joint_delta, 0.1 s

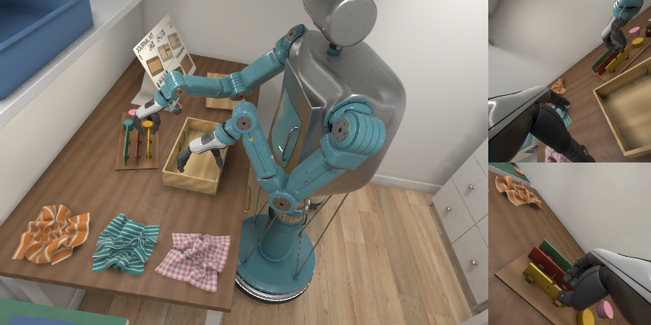R joints 39 19 -30 91 15 -78 27, 579 -181 84, 0 0 -100, 100 4 0, 18, tips 16 31 123, 21 63 125, 4 65 125. L joints 20 -8 -28 134 -19 -115 16, 400 92 179, -1 0 -100, -100 0 1, 96, tips 15 12 123, 21 -106 124, 4 -106 125. Torso joints 336. Base. Camera 465 742 853, -20 -69 -70, -98 15 14

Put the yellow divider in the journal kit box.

R497499499495498507500493t500509498i500494498m500497500
